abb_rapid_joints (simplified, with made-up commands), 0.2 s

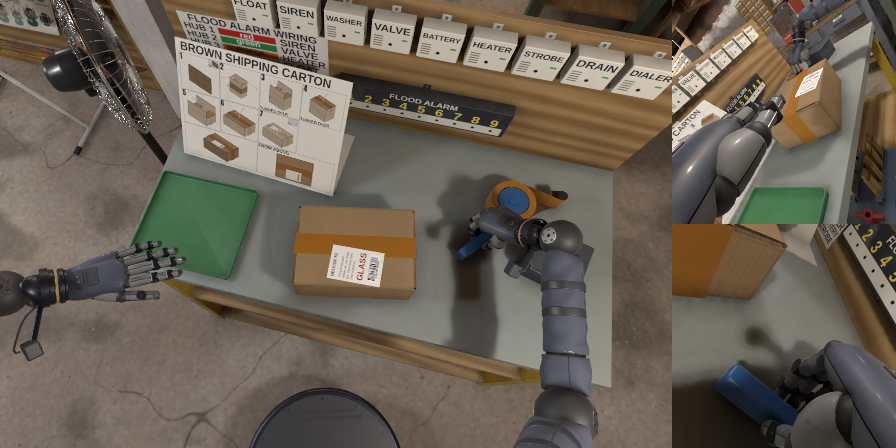R joints 24 39 -5 71 67 -71 -51, 568 -409 39, 1 1 -100, 77 63 1, 16, tips 18 31 124, 21 62 125, 4 61 125, -12 60 121, -27 57 109. L joints 56 83 -74 101 146 -52 -87, 446 308 179, 11 -36 -93, -27 89 -38, 30, tips 55 -104 75, 27 -144 97, 4 -153 102, -18 -145 98, -40 -123 85. Torso joints 801. Base. Camera 237 -58 992, 37 -1 -93, -4 -100 -1
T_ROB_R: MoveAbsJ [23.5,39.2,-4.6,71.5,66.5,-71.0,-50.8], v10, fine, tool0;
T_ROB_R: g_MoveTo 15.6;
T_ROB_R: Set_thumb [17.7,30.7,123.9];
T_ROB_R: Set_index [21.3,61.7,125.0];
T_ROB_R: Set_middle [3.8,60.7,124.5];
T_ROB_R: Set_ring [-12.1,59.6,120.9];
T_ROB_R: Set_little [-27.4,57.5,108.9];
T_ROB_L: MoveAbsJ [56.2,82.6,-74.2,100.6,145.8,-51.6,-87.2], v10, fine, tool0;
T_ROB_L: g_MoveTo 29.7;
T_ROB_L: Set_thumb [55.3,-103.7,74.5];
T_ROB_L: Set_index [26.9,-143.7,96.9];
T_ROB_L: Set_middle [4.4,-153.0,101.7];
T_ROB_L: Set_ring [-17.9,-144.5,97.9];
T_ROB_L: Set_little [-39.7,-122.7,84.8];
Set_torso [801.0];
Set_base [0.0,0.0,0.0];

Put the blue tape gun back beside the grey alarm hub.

T_ROB_R: MoveAbsJ [26.5,37.0,-5.8,69.0,61.2,-67.4,-43.9], v150, fine, tool0;
T_ROB_R: g_MoveTo 1.1;
T_ROB_R: Set_thumb [16.7,65.7,107.9];
T_ROB_R: Set_index [20.3,42.4,116.9];
T_ROB_R: Set_middle [4.4,51.4,120.4];
T_ROB_R: Set_ring [-11.8,56.4,119.6];
T_ROB_R: Set_little [-27.3,56.0,108.1];
T_ROB_L: MoveAbsJ [56.3,82.6,-74.2,100.6,145.7,-51.6,-87.1], v10, fine, tool0;
T_ROB_L: g_MoveTo 29.3;
T_ROB_L: Set_index [26.9,-143.6,97.0];
T_ROB_L: Set_middle [4.4,-153.3,102.5];
T_ROB_L: Set_ring [-18.0,-144.6,97.8];
T_ROB_L: Set_little [-39.8,-122.6,84.6];
